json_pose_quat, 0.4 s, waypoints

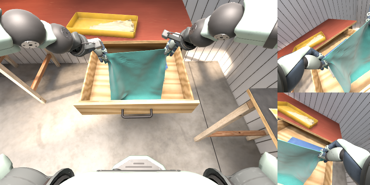R 549 -113 996, 7 36 -93, 98 -20 -1, 0, tips 15 38 105, 19 44 106, 4 34 103, -10 39 102. L 507 125 1000, 0 -37 -93, -100 0 0, 0, tips 12 -40 104, 19 -43 106, 3 -40 106, -11 -38 102. Base. Head 0 58. Camera 123 0 1369, 53 0 -85, 0 -100 0
{"right": {"position": [0.549, -0.113, 0.996], "rotation": [0.122, -0.761, -0.621, -0.145], "gripper": 0.000, "thumb": [0.015, 0.038, 0.105], "index": [0.019, 0.044, 0.106], "middle": [0.004, 0.034, 0.103], "ring": [-0.010, 0.039, 0.102]}, "left": {"position": [0.507, 0.125, 1.000], "rotation": [0.134, 0.694, -0.694, 0.134], "gripper": 0.000, "thumb": [0.012, -0.040, 0.104], "index": [0.019, -0.043, 0.106], "middle": [0.003, -0.040, 0.106], "ring": [-0.011, -0.038, 0.102]}, "base": [0.000, 0.000, 0.000], "head": [-0.001, 1.011]}

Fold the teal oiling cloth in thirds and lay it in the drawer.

{"right": {"position": [0.559, -0.113, 0.989], "rotation": [0.122, -0.761, -0.620, -0.145], "thumb": [0.019, 0.078, 0.077], "index": [0.014, 0.016, 0.090], "middle": [0.005, 0.026, 0.098]}, "left": {"position": [0.529, 0.127, 0.990], "rotation": [0.134, 0.696, -0.692, 0.137], "thumb": [0.019, -0.077, 0.078], "index": [0.015, -0.017, 0.091], "middle": [0.004, -0.027, 0.097]}}
